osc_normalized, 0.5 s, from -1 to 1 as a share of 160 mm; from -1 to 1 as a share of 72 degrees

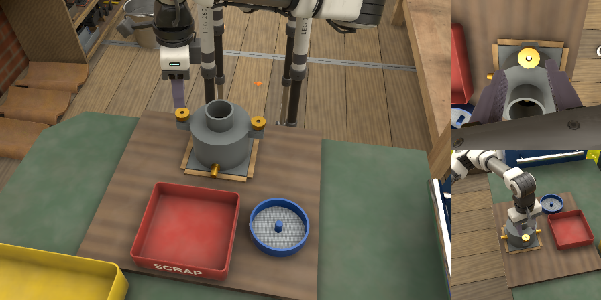R 655 -139 178, 5 -5 -100, -99 -15 -4, 43. Camera 1198 7 665, -64 -7 -77, -7 100 -3

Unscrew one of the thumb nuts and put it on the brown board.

[-0.002, -0.003, -0.125, 0.034, 0.028, -0.086, 0.22]
